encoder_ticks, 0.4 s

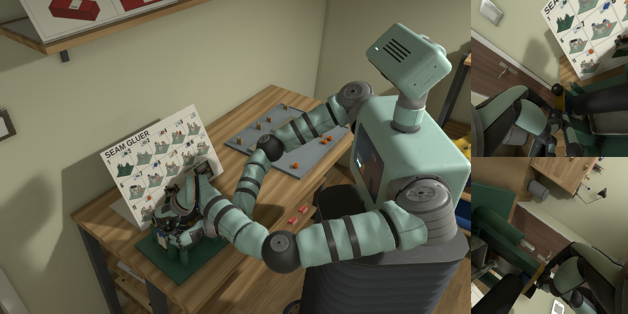R joints 64 11 -74 69 2 -80 38, 624 14 150, 77 -58 -25, 60 80 0, 10, tips 12 23 104, 13 53 104, 6 37 54. L joints 74 20 -60 63 63 -77 71, 629 11 156, 1 1 -100, -99 17 0, 9, tips 19 -24 104, 13 -54 105, 5 -37 55. Torso joints 315. Base. Camera 463 763 992, -3 -79 -61, -100 4 0
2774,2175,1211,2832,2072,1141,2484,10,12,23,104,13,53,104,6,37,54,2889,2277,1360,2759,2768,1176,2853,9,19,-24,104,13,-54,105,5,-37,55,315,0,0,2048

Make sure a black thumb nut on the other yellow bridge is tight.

2773,2116,1246,2754,2077,1080,2501,0,18,61,84,20,22,87,6,37,53,2884,2287,1368,2760,2792,1222,2749,0,16,-59,86,20,-18,84,5,-37,54,315,0,0,2048
